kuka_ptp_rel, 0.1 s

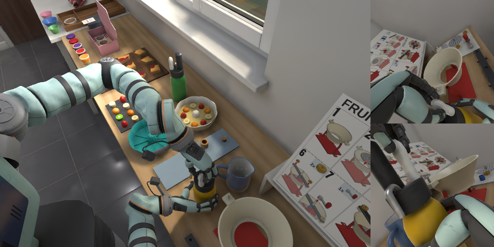R joints 58 -1 -92 71 12 -109 -134, 486 126 896, 79 57 -25, 58 -81 0, 66, tips 13 1 104, 18 79 105, 4 80 106. L joints 62 56 -52 117 83 -78 54, 469 105 1027, 0 0 -100, -77 64 0, 17, tips 13 -23 104, 18 -53 106, 3 -53 105. Torso joints 303. Base. Camera 407 -190 1594, 8 65 -76, 98 -21 -7

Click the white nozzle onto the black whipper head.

R: GRIP(79.0)
R: SET_thumb({thumb_x 0.0, thumb_y -8.3, thumb_z -1.0})
R: SET_index({index_x 0.0, index_y 6.5, index_z -1.0})
R: SET_middle({middle_x 0.0, middle_y 6.5, middle_z -0.9})
L: GRIP(27.0)
L: SET_thumb({thumb_x 0.0, thumb_y 1.9, thumb_z 0.0})
L: SET_index({index_x 0.0, index_y -3.8, index_z 0.1})
L: SET_middle({middle_x 0.0, middle_y -3.9, middle_z 0.0})
